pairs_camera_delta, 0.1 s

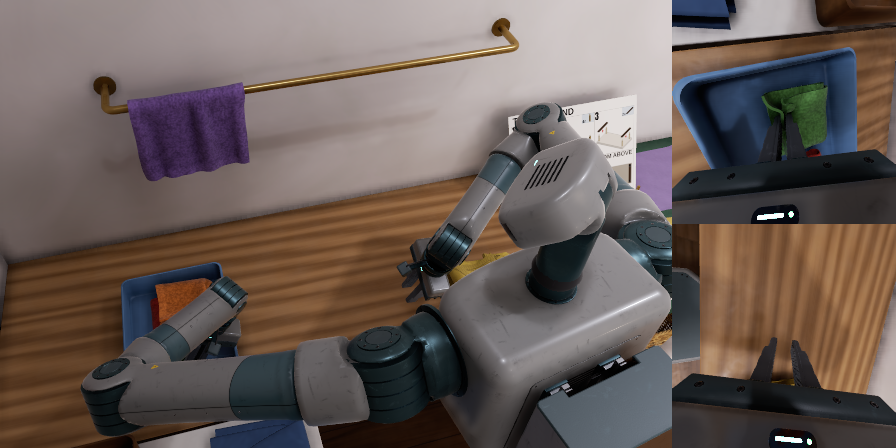R 177 161 1486, -21 45 87, -22 -89 40, 26. L -336 326 1432, -43 67 60, -88 -18 -43, 8. Base. Camera 2099, 0 -68 -73

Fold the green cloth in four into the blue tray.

R: position x=+0 y=+0 z=+0 | L: position x=+16 y=+0 z=+3 rotation rx=+0.1 ry=-0.2 rz=-1.3 grip=-2 | base forward=+0 left=+0 turn_left=+0.0
